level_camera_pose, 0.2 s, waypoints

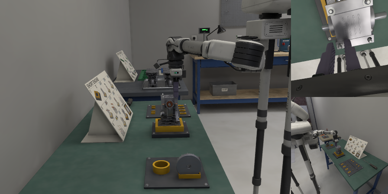R 126 282 1197, -1 100 0, 4 1 100, 18. Base. Camera 1290, -1 23 97, 100 4 0
R532570549499600500504501600018 B500500500

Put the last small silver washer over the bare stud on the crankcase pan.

R531565551499600500504500600024
